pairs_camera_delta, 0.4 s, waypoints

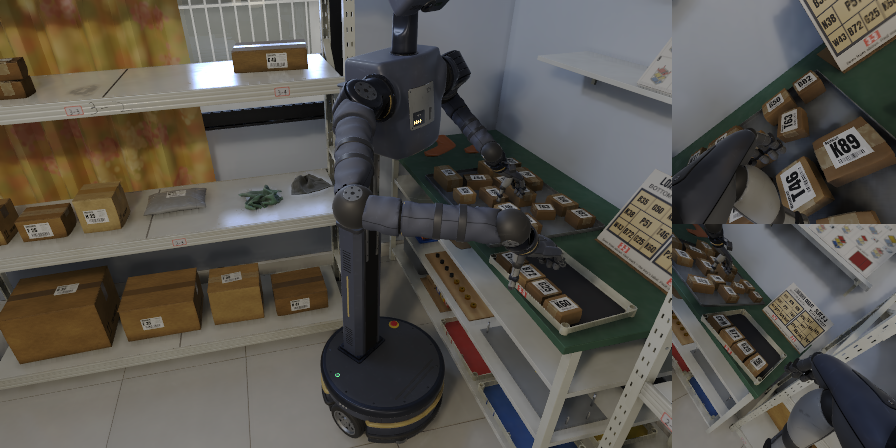R 443 111 1023, 15 80 58, 82 -43 38, 96, tips 15 -12 123, 21 106 124, 4 106 125, -13 107 122, -28 104 102. L 673 -105 1724, 3 86 52, -95 19 -25, 80, tips 15 1 125, 21 -95 126, 4 -94 125, -12 -95 122, -28 -95 107. Base. Camera 940, -4 -85 -52

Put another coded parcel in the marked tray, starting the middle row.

R: position x=+0 y=+0 z=+0 thumb thumb_x=+0 thumb_y=+0 thumb_z=+0 index index_x=+0 index_y=+0 index_z=+0 ring ring_x=+0 ring_y=+0 ring_z=+0 little little_x=+0 little_y=+0 little_z=+0 | L: position x=+4 y=-5 z=+16 rotation rx=+0.5 ry=-0.3 rz=-0.5 grip=+1 thumb thumb_x=+1 thumb_y=+1 thumb_z=+0 index index_x=+0 index_y=+1 index_z=+0 middle middle_x=+0 middle_y=+0 middle_z=+0 ring ring_x=+0 ring_y=+0 ring_z=+0 little little_x=+0 little_y=+0 little_z=+0 | base forward=+0 left=+0 turn_left=+0.0
